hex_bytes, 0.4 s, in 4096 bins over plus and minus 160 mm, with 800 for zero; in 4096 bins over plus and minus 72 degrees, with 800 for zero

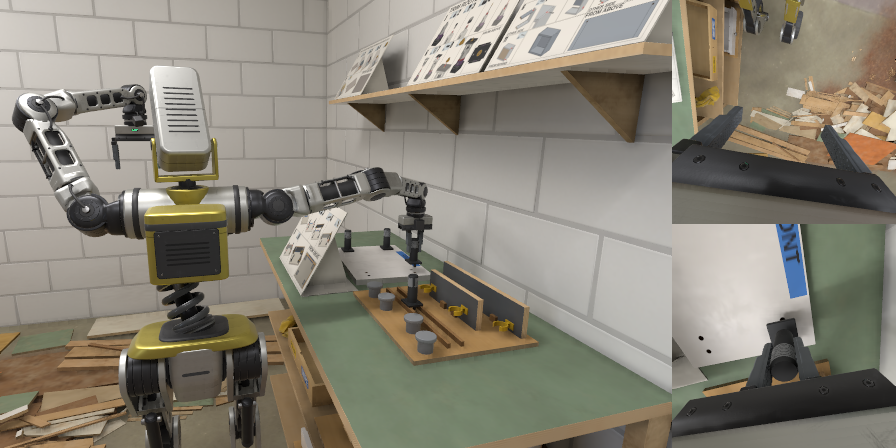R 282 427 1497, 0 100 0, 98 0 21, 27. L -611 125 1361, 0 100 0, -96 0 -28, 110. Base. Camera 1371, 0 22 98, 100 -1 0

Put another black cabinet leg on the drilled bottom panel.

8078059407F68117F2D76800800800800800800000800800800
